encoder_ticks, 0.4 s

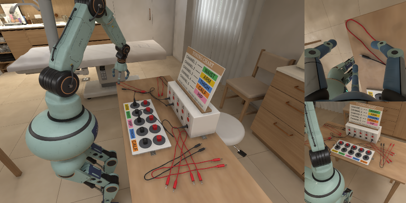R joints -50 31 109 17 35 79, 238 412 75, -19 19 -96, 70 -66 -27, 91, tips 0 -59 147, 45 25 147, -43 25 147. Torso joints 272. Base. Camera 232 -704 612, 18 80 -57, 97 -24 -2
1481,2397,3287,2240,2449,2943,91,0,-59,147,45,25,147,-43,25,147,272,0,0,2048

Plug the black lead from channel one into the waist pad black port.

1509,2401,3279,2263,2464,2585,56,0,-45,147,26,16,132,-25,15,133,272,0,0,2048
